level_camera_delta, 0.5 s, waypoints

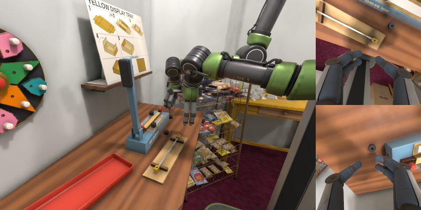R 78 313 830, -15 99 3, -52 -5 -85, 30, tips 0 -24 145, 12 23 147, -12 22 146. L 123 264 554, 0 100 0, 9 0 100, 30, tips 0 24 145, 12 -23 146, -12 -23 146. Base. Camera 382, 1 35 94, 100 -2 0

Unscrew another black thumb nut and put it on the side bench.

R472481487481602524499t500500500i500500500m500499500 L500500500500500500499t500500500i500500500m500500500 B500500500
